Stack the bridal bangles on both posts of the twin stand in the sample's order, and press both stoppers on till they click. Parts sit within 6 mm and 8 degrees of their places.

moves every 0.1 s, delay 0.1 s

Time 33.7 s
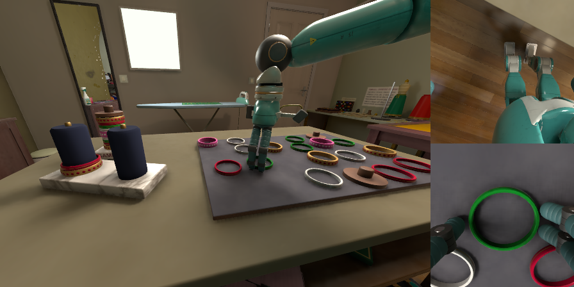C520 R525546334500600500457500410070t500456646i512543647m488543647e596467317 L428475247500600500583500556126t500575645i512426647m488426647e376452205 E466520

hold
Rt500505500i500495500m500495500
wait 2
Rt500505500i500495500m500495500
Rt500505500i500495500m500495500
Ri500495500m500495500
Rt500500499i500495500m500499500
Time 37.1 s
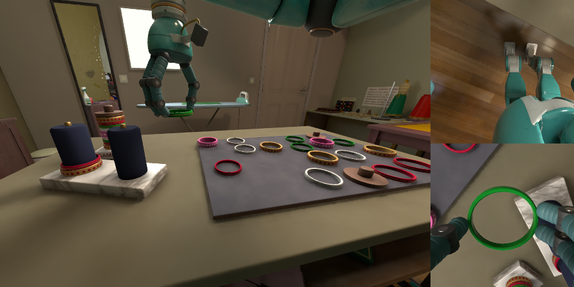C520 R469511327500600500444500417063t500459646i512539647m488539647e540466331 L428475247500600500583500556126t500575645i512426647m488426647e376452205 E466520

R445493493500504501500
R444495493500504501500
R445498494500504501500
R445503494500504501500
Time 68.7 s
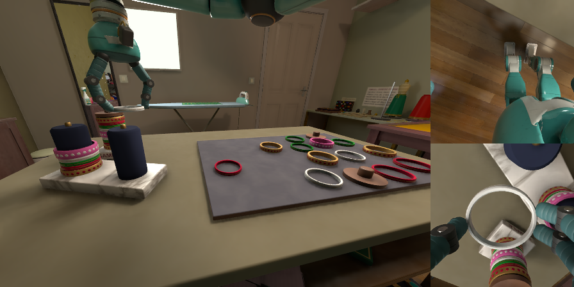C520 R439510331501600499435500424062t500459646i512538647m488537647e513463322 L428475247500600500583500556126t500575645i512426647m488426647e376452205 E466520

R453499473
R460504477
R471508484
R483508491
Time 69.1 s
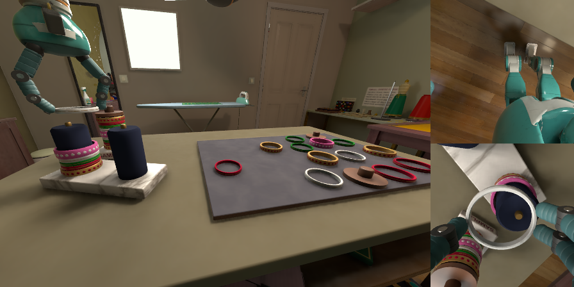C520 R423511321501600500435500424062t500459646i512538647m488537647e496463311 L428475247500600500583500556126t500575645i512426647m488426647e376452205 E466520

hold
R499501500
R500500500500500501500
hold
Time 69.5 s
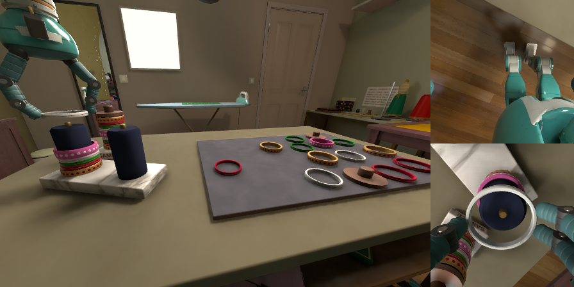C520 R421512320500600500435500424062t500459646i512538647m488537647e495463309 L428475247500600500583500556126t500575645i512426647m488426647e376452205 E466520

hold
R500506500
R499511500
R499513500
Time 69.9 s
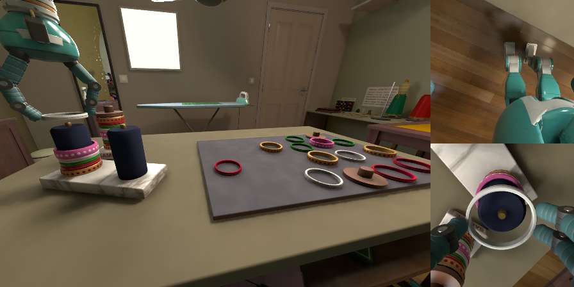C520 R421514320500600500435500424062t500459646i512538647m488537647e495464310 L428475247500600500583500556126t500575645i512426647m488426647e376452205 E466520

R499514501
R499519500
R500523500
R500523500
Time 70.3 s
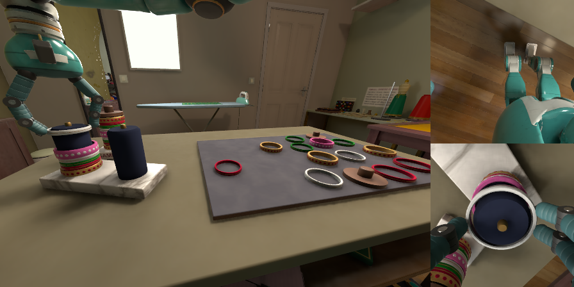C520 R420522321500600500435500424062t500459646i512538647m488537647e495468310 L428475247500600500583500556126t500575645i512426647m488426647e376452205 E466520

R500520500
R500511499
R500504500
hold
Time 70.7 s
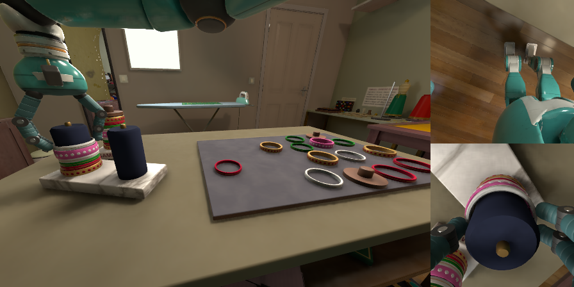C520 R420527320500600500435500424062t500459646i512538647m488537647e495471310 L428475247500600500583500556126t500575645i512426647m488426647e376452205 E466520

hold
R500500500
Rt500501500i500499500m500499500
Rt500499500i500501500m500501500
Rt500498500i500503500m500503500
Rt500496500i500504500m500504500
hold
Rt500499500m500504500
R500499500
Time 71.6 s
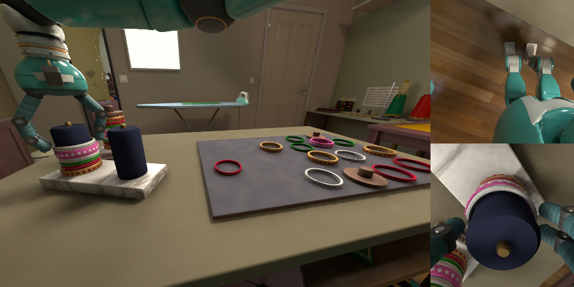C520 R420528320500600500435500424069t500455646i512542647m488542647e495471310 L428475247500600500583500556126t500575645i512426647m488426647e376452205 E466520

Ri500501500m500502500
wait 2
R500499500
R500497500
R500489500
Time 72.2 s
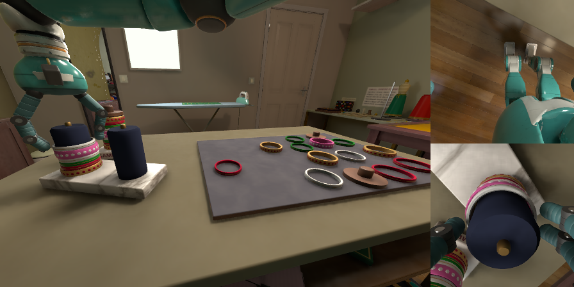C520 R420527321500600500435500424070t500456646i512543647m488543647e495471310 L428475247500600500583500556126t500575645i512426647m488426647e376452205 E466520

R501480500
R503466501500501500500
R509458503
R523461509500502500500
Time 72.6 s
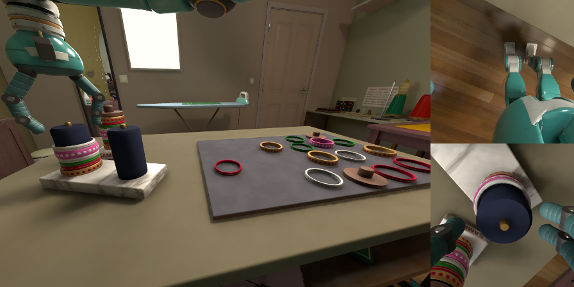C520 R422514321500600500434500425070t500456646i512543647m488543647e496464311 L428475247500600500583500556126t500575645i512426647m488426647e376452205 E466520

R536472514500503499500
R545484518500503499500
R549493519500503500500
R551500519499503500500
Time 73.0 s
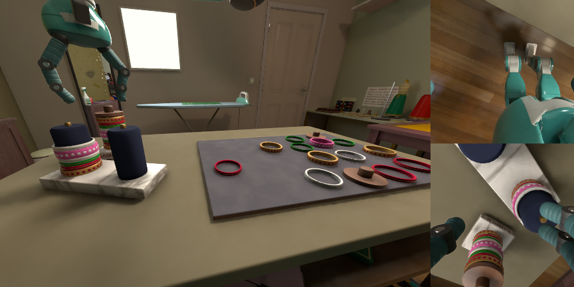C520 R440506328500600501431500428070t500456646i512543647m488543647e514461322 L428475247500600500583500556126t500575645i512426647m488426647e376452205 E466520

R550503519499503499500
R550506520500503499500
R549508520500503499500
R549510519500503500500
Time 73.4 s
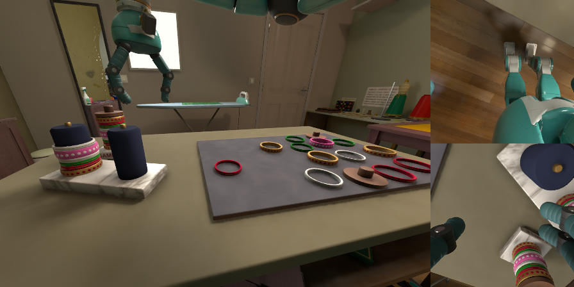C520 R461508337500600500427500431070t500456646i512543647m488543647e535463330 L428475247500600500583500556126t500575645i512426647m488426647e376452205 E466520

R549511519500503500500
R549512519500503500500
R548512519500503499500
R548513519500503499500
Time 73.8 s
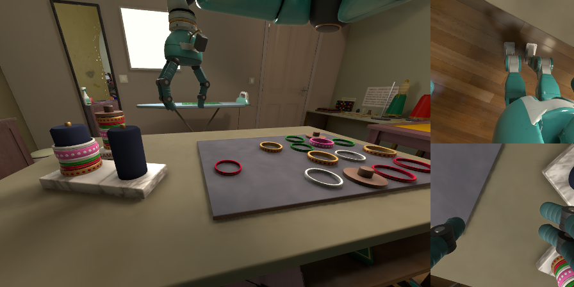C520 R483513345500600500425500434070t500456646i512543647m488543647e556465331 L428475247500600500583500556126t500575645i512426647m488426647e376452205 E466520

R548513519500503500500
R548513519500503500500
R548513519500503500500
R548514519500503499500
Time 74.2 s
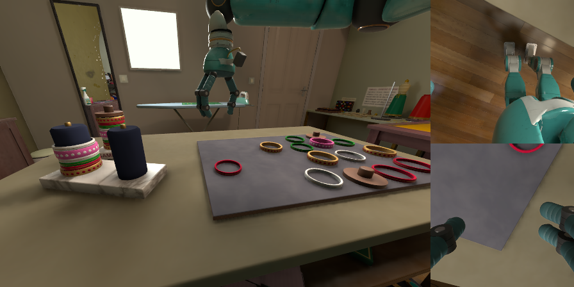C520 R503519354500600500422500438070t500456646i512543647m488543647e574465327 L428475247500600500583500556126t500575645i512426647m488426647e376452205 E466520

R548513519500503499500
R547513520500504500500
R548513520500504500500
R548513520500503500500
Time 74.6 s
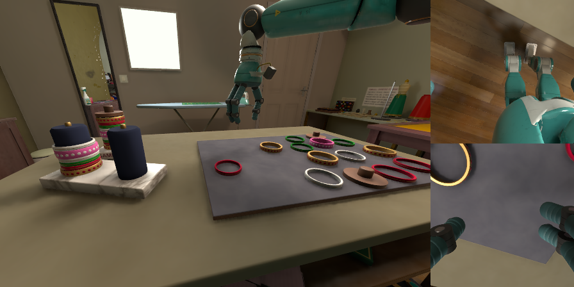C520 R524524362500600499418500442070t500456646i512543647m488543647e588464322 L428475247500600500583500556126t500575645i512426647m488426647e376452205 E466520

R548513519501503500500
R548513519501503500500
R548512520500503500500
R548511520500503500500
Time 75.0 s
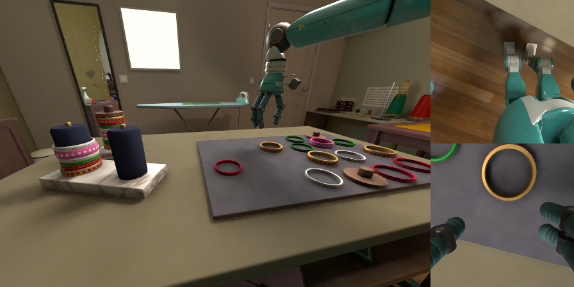C520 R545530370500600499416499446070t500456646i512543647m488543647e597462316 L428475247500600500583500556126t500575645i512426647m488426647e376452205 E466520

R548511520501503499500
R547510519501503499500
R545509518501503500500
R536507514500503500500
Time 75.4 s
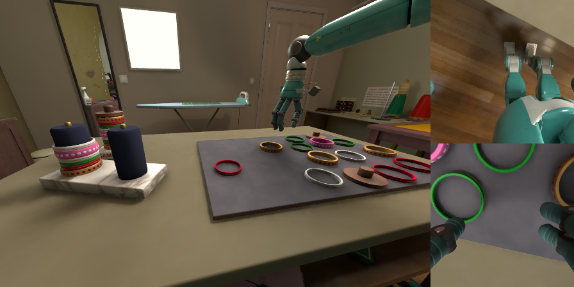C520 R566535378500600500414500449070t500456646i512543647m488543647e601462313 L428475247500600500583500556126t500575645i512426647m488426647e376452205 E466520

R525504510
R512502505
hold
R500500500
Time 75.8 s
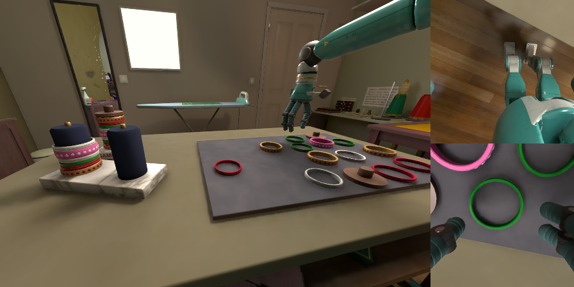C520 R572536381500600499413500451070t500456646i512543647m488543647e601462313 L428475247500600500583500556126t500575645i512426647m488426647e376452205 E466520

hold
R500501500
R503508502
R506517503
R505522502
R502521501501501500500
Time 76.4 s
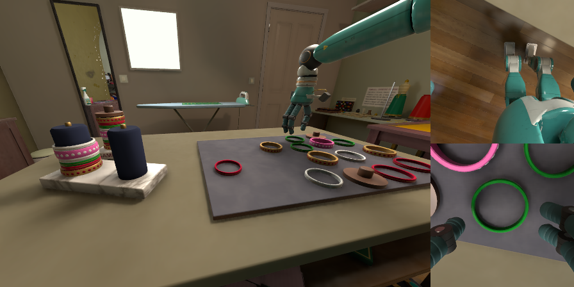C520 R574541382500600499413500451070t500456646i512543647m488543647e600465314 L428475247500600500583500556126t500575645i512426647m488426647e376452205 E466520

R500517500
R500512500
R500506500
R500504500
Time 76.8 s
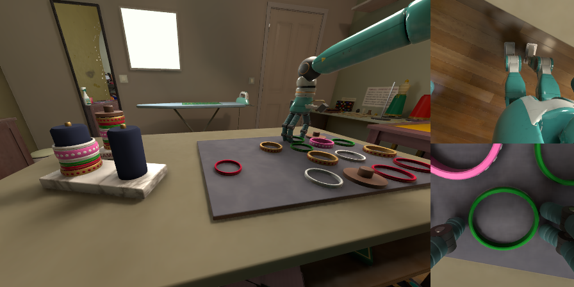C520 R574546382500600500413500451070t500456646i512543647m488543647e600467314 L428475247500600500583500556126t500575645i512426647m488426647e376452205 E466520

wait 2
R500503500
R500502501
R500501501
Rm500499499
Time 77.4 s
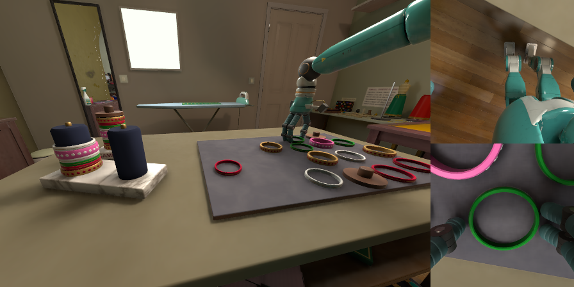C520 R574546382500600500413500451069t500456646i512543647m488542646e600467314 L428475247500600500583500556126t500575645i512426647m488426647e376452205 E466520

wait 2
Rt500505500i500495500m500495500
hold
Rm500495501
R499501500t500505500i500495500m500495501
Rt500500499i500495500m500500501
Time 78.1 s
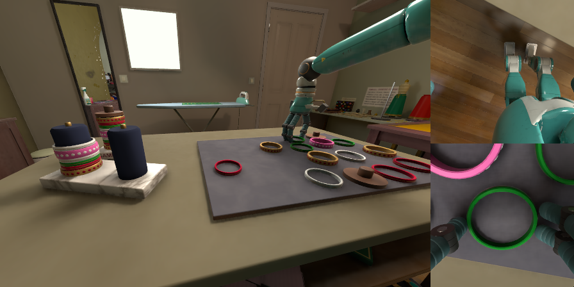C520 R574546382500600500413500451064t500459646i512541647m488539647e600467314 L428475247500600500583500556126t500575645i512426647m488426647e376452205 E466520

R500501500i500495500
Ri500495500m500501500
Ri500495500
Rt500501501
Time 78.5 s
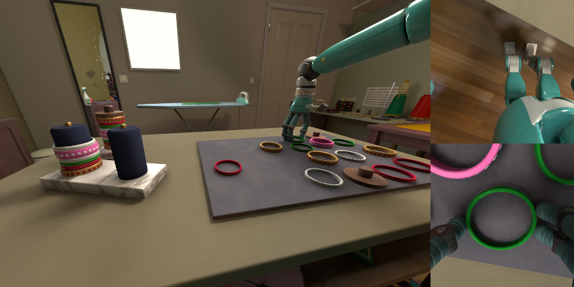C520 R574546382500600500413500451063t500458645i512538647m488538647e600466314 L428475247500600500583500556126t500575645i512426647m488426647e376452205 E466520

Ri500495500
Rt500502501i500499500m500498500
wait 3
R500500500
hold
hold
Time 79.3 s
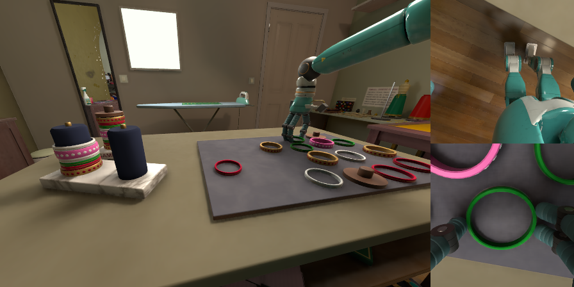C520 R574546382500600500413500451063t500458646i512538647m488538647e600466314 L428475247500600500583500556126t500575645i512426647m488426647e376452205 E466520

hold
R500499500
R500498500
R498493499i500498500
R494486498
R484480494
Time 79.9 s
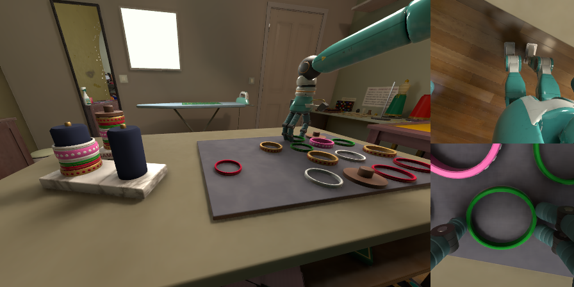C520 R573544382500600500413500452063t500458646i512538647m488538647e600465314 L428475247500600500583500556126t500575645i512426647m488426647e376452205 E466520

R471477487499499500500e499488500
R460478483e497490502
R455481481e496495503
R453485480e492498507
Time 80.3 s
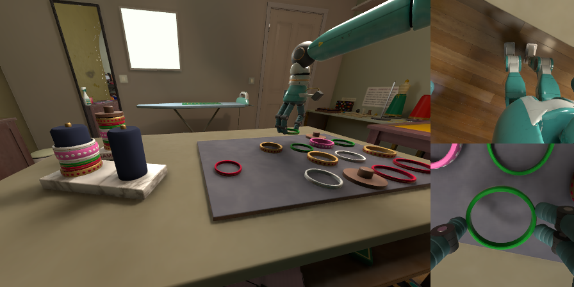C520 R560535376500600500413500451062t500458646i512538647m488538647e599462314 L428476247500600500583500556126t500575645i512426647m488426647e376452205 E466520

R452484481
R451486480
R451487480499500500500
R451488481
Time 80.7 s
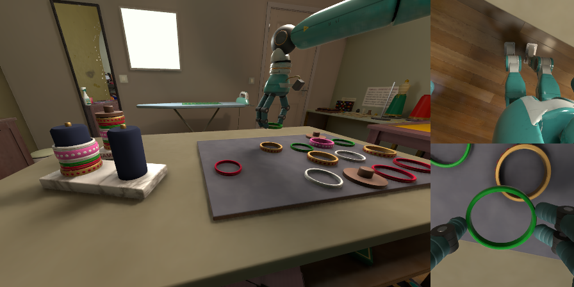C520 R539528368500600501413501451062t500458646i512538647m488538647e594462318 L428475247500600500583500556126t500575645i512426647m488426647e376452205 E466520

R452489481
R451490480
R451490480
R451490480499500501500
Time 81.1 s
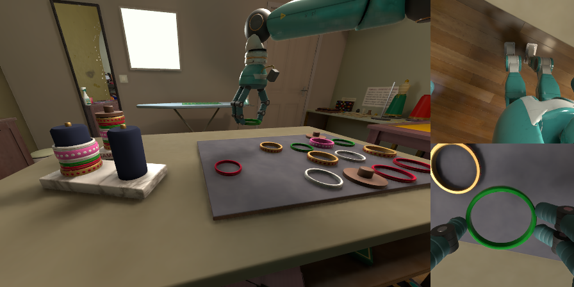C520 R518523359500600500413501451062t500458646i512538647m488538647e583465324 L428475247500600500583500556126t500575645i512426647m488426647e376452205 E466520

R451491480
R451491481e462502512
R451492481e458500511
R451492481
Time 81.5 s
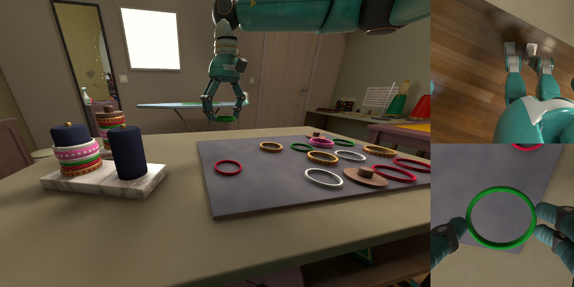C520 R496519351500600500413500451062t500458646i512538647m488538647e566467330 L428475247500600500583500556126t500575645i512426647m488426647e376452205 E466520

R451493480499500500500
R451491480
R450492480
R451493481
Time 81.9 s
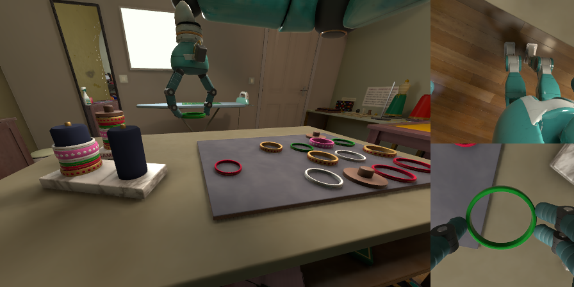C520 R475515342500600500413500451062t500458646i512538647m488538647e547467331 L428475247500600500583500556126t500575645i512426647m488426647e376452205 E466520

R450494481
R450494480
R450494480
R450495480
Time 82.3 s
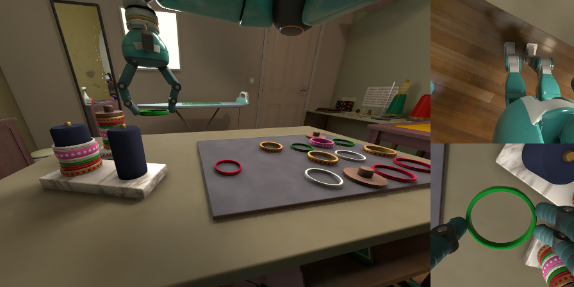C520 R453512333500600500413500451062t500458646i512538647m488538647e525466327 L428475247500600500583500556126t500575645i512426647m488426647e376452205 E466520

R450496481
R451497481
R452498481
R458501483
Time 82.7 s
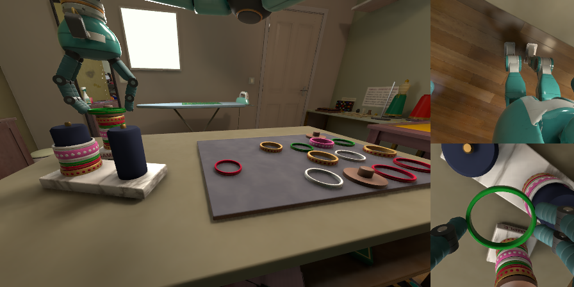C520 R432511325500600500413500451062t500458646i512538647m488538647e504464317 L428475247500600500583500556126t500575645i512426647m488426647e376452205 E466520

R469504488
R482504494
R493502498
hold
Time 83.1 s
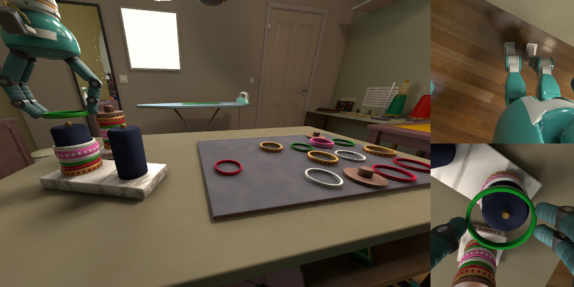C520 R421512320500600500413500451062t500458646i512538647m488538647e495463309 L428475247500600500583500556126t500575645i512426647m488426647e376452205 E466520

hold
hold
R500505501
R499510501
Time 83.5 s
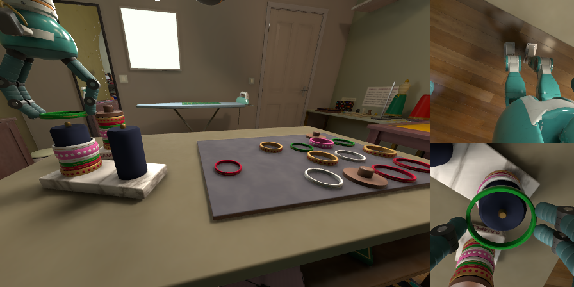C520 R421512320500600500413500451062t500458646i512538647m488538647e495464310 L428475247500600500583500556126t500575645i512426647m488426647e376452205 E466520

R499512501
R500512500
R500516500
R500520500
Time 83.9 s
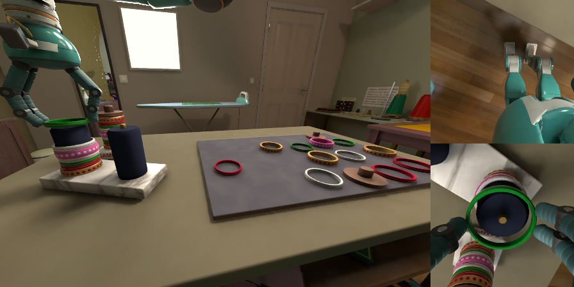C520 R421518321500600500413500451062t500458646i512538647m488538647e495467310 L428475247500600500583500556126t500575645i512426647m488426647e376452205 E466520

R500519500
R500516500
R500510500
hold
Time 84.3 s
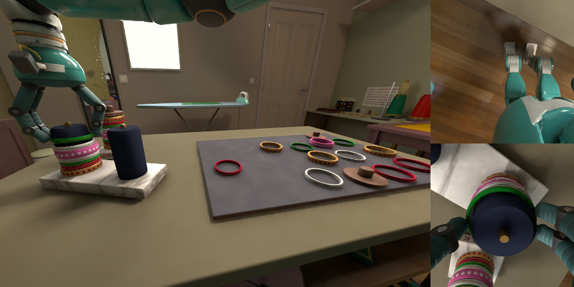C520 R421525321500600500413500451062t500458646i512538647m488538647e495470310 L428475247500600500583500556126t500575645i512426647m488426647e376452205 E466520

hold
Ri500499500m500499500
R500500500t500501500m500499500
Rt500499500i500501500m500501500
Rt500497500i500502500m500502500
Rt500497500i500503500m500504500
Ri500503500m500503500
Rt500500499i500504500m500504500
R500499500t500501500m500502500
Ri500502500
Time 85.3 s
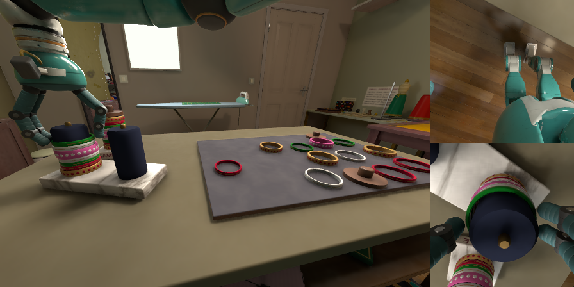C520 R421525321500600500413500451069t500456646i512542647m488542647e495470310 L428475247500600500583500556126t500575645i512426647m488426647e376452205 E466520

R500499500
R500497500
R500488500
R501478500
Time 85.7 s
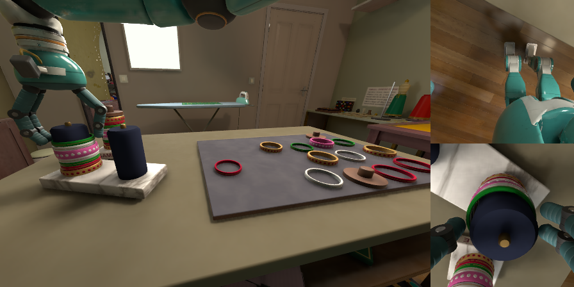C520 R421524321500600500413500451069t500457646i512543647m488542647e495469310 L428475247500600500583500556126t500575645i512426647m488426647e376452205 E466520

R506465500
R515458501500499500500
R531464502500497500500
R545478503499497499500
